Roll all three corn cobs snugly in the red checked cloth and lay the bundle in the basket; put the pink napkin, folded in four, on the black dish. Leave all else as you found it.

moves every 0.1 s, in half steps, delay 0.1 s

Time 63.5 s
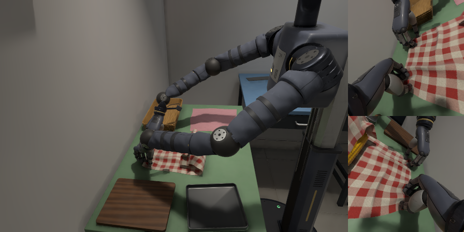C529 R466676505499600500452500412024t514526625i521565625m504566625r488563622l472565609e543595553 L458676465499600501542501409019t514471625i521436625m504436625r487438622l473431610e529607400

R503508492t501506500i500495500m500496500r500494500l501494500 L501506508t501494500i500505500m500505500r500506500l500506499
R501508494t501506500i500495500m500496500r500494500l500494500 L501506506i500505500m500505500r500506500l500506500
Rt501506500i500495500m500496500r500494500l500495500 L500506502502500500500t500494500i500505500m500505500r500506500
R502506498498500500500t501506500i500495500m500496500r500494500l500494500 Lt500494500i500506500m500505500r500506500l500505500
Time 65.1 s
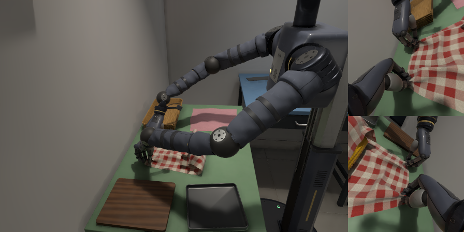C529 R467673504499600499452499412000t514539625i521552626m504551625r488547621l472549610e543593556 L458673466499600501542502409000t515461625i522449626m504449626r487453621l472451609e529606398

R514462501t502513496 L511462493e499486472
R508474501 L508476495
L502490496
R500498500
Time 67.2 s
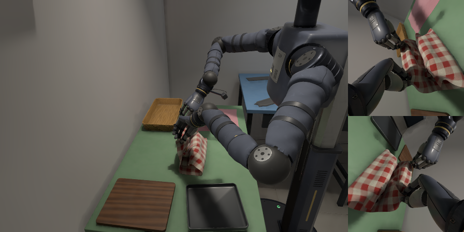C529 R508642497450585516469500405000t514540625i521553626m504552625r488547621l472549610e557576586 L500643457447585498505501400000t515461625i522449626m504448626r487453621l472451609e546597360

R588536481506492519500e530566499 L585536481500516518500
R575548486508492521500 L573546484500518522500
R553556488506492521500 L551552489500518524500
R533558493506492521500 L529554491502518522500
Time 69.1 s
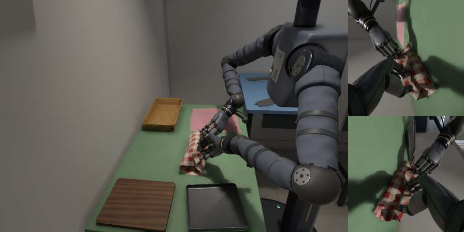C529 R528661493425565515480500402059t515509625i521583626m504585626r486583623l471583611e572602585 L519660453425564515480500402033t515478625i521431626m504428626r486428622l472426610e570603349

Lm500499500
Rr500504499
Rl500501500
hold
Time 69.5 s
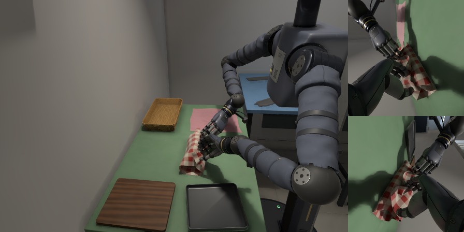C529 R528661493425565515480500402070t515504624i521589626m504589625r487589622l473590609e572602585 L519660453425564515480500402040t515481624i521426625m504426625r488425621l473424610e570603349

hold
R505486508498502500500e501490508 L501486490500498498500
R512460521496508498500e510478523 L501464472502494496500
R510450521489518495500e514484521 L502452460505486489500
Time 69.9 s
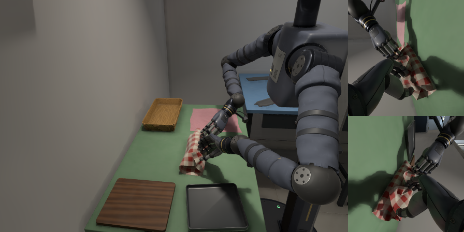C529 R528660493425565515480499402070t515504624i521589626m504589625r488590622l472591608e572601585 L519659452425565515481501402040t515481624i521426625m504426625r488425621l473424610e570602349

R503458508479532490500e508506499 L503460455508476479500
R491472491474544487500e494528479 L499474456511470475500
R480486478472548485500e484542459 L496486460513466472500
R475494472472548485500 L494492462513466471500
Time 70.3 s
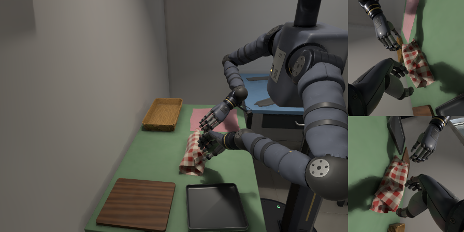C529 R529651496434572522458488410070t515504624i521589626m504589625r488590622l472591608e573601586 L520651443433573508497508400040t515481624i521426625m504426625r488425621l473424610e573592342

R475494472472548485500 L494494462511464473500
R477494474472548485500 L496492464511464473500
R477494474472548485500 L498492464511466473500
R477494474472548487500e486538441 L496494462511466471500
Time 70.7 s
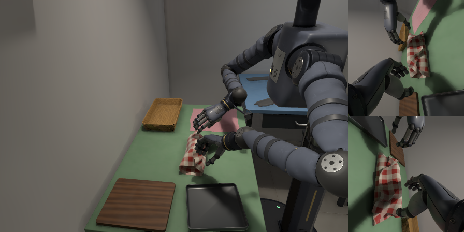C529 R524650490453585526427479435070t515504624i521589626m504589625r488590622l472591608e570612574 L520650434449586499527515405040t515481624i521426625m504426625r488425621l473424610e575586340

R475494474472548487500e488534441 L494496460511464471500
R475496474470546485500e492532441 L494494460511464473500
R475496476470546485500 L496494462511466473500
R477494476472548487500 L496494462513466472500
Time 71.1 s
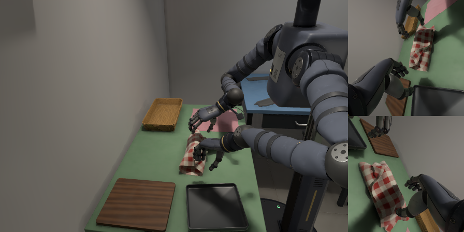C529 R519650484472594519407479471070t515504624i521589626m504589625r488590622l472591608e568620562 L519649425470595497554514417040t515481624i521426625m504426625r488425621l473424610e576579337

R477494476472548487500 L496494460513466472500
R478496478474542487500 L496496462509468475500
R482498482481534490500 L495496468508474479500
R489498487487522493500 L496498480505484487500
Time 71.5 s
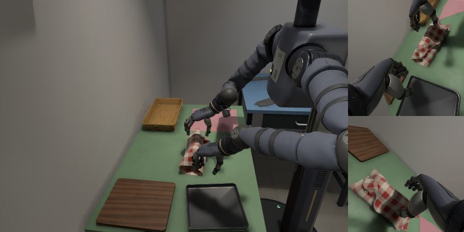C529 R515649478489599504401489512070t515504624i521589626m504589625r488590622l472591608e568627546 L520648416492600501577507437040t515481624i521426625m504426625r488425621l473424610e577569335

L499498492501494494500
hold
hold
L500500500
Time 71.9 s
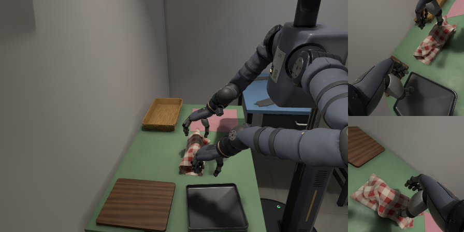C529 R514649476492600501402491519070t515504624i521589626m504589625r488590622l472591608e568627544 L519648414497600503580504441040t515481624i521426625m504426625r488425621l473424610e577567335

R500512500e498498502
R498532500502502500500e504502504
R498546500e512506503
R500550500e516508502
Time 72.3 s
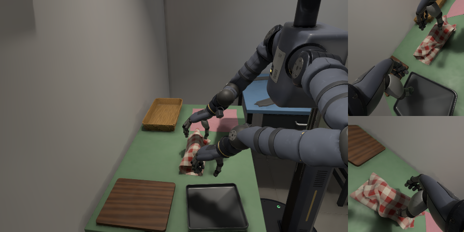C529 R514652476491600502402491520070t515504624i521589626m504589625r488590622l472591608e568627544 L519648414497600503580504441040t515481624i521426625m504426625r488425621l473424610e577567335

R502546502e517508504
R500536500e512508503
R500522500e506504501
R500510500
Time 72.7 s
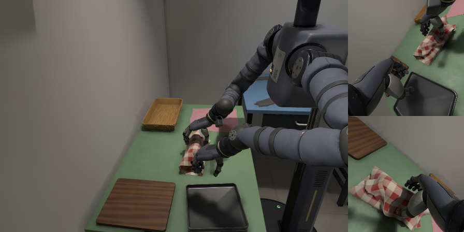C529 R513662476492600502402491520070t515504624i521589626m504589625r488590622l472591608e571629545 L519648414497600503580504441040t515481624i521426625m504426625r488425621l473424610e577567335

hold
hold
hold
Rt500509500i500492500m500492500r500492500l500490501
Rt500512500i500488500m500488500r500488500l500487501
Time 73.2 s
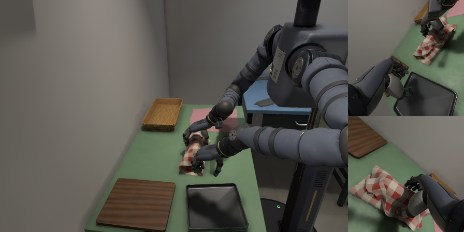C529 R513663476492600502402491520067t515506624i521587626m504588626r488588622l473589609e572629545 L519648414497600503580504441040t515481624i521426625m504426625r488425621l473424610e577567335

Rt500512500i500489500m500488500r500488500l500488500
Rt500511500i500488500m500488500r500488500l500490500
Rt500510500i500495500m500494500r500495500l500496500
Rt500501500i500494500m500494500r500495500l500496500
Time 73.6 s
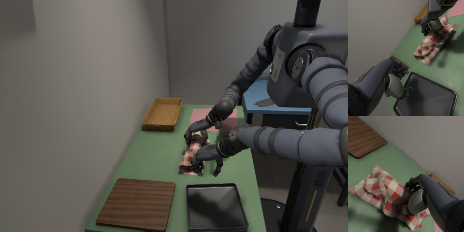C529 R513663476491600502402491520045t515515625i521575626m504576626r487577622l472575609e572629545 L519648414497600503580504441040t515481624i521426625m504426625r488425621l473424610e577567335

Rt500503499i500496499m500497499r500492499l500495500
Rt500512498i500491498m500494498r500491499
Rt501521497i500489498m500493498l500496500
Rt501524496i500488498r501496499
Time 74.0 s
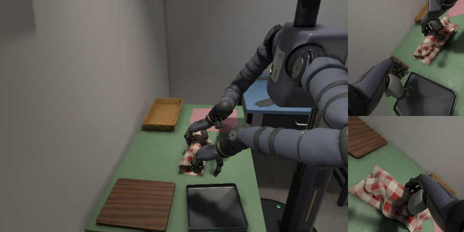C529 R513663476492600502402491520045t516513625i521573625m504573625r487573622l472571610e572629545 L519648414497600503580504441040t515481624i521426625m504426625r488425621l473424610e577567335

hold
Rm501494498
R500492500t499524495
R500478500
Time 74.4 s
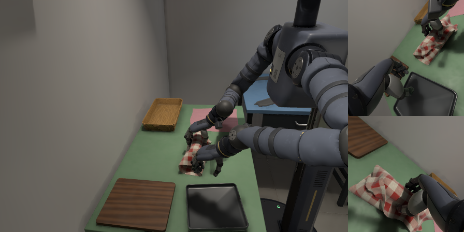C529 R513663476492600502402491520044t518513625i521573626m504573626r488573622l472571610e572629545 L519648414497600503580504441040t515481624i521426625m504426625r488425621l473424610e577567335

R500464500m500493498
R500456500
R500444500i499487497l500498500
R500434500
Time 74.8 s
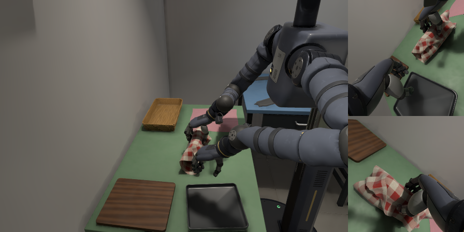C529 R513656476492600502402491520044t518514625i521573626m504573626r488573622l472570610e570629545 L519648414497600503580504441040t515481624i521426625m504426625r488425621l473424610e577567335

R500432498e473484493
R502444498e475486493
R502464500e485492495
R500482500e494496497
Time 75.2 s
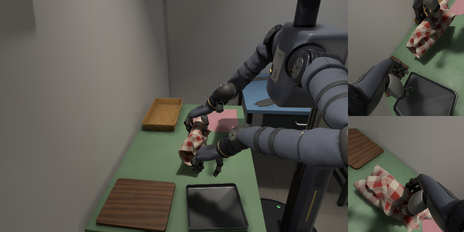C529 R514644476491600502402491520044t518514625i520573626m504573626r488573622l472570610e566626543 L519648414497600503580504441040t515481624i521426625m504426625r488425621l473424610e577567335

Re498498498
hold
hold
R502496500
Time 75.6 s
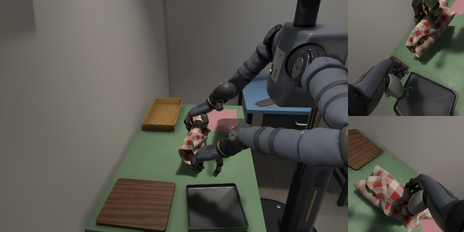C529 R513643476492600502402491520044t518514625i520573626m504573626r488572622l472569610e565626543 L519648414497600503580504441040t515481624i521426625m504426625r488425621l473424610e577567335

hold
hold
hold
hold
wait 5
